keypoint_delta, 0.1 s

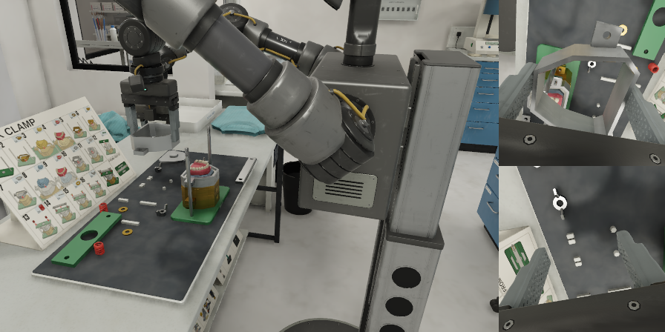R -289 426 1090, 1 100 -1, 97 -1 -23, 70. L -211 286 769, 0 100 0, -97 0 23, 88. Base. Camera 1386, 0 43 90, 100 0 0

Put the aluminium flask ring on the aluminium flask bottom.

R499524561498499502498501501 L532477552510501497491501502 B500500500
